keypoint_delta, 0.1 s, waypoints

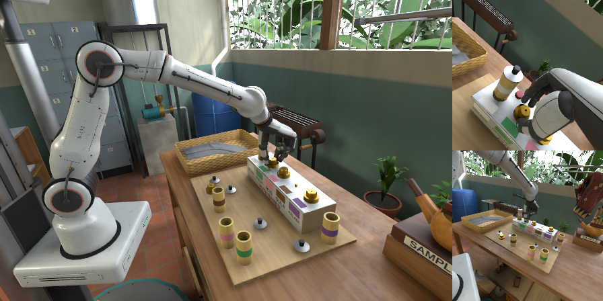R 152 434 846, -4 100 5, 82 0 57, 39, tips 21 36 177, 34 97 178, 9 97 178, -14 57 94, -31 56 85. Base. Camera 568, -3 42 91, 100 7 0

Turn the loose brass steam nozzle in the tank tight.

R503500500498500494496499510t500500500i501501500m500500500r500500500l501500500 B500500500
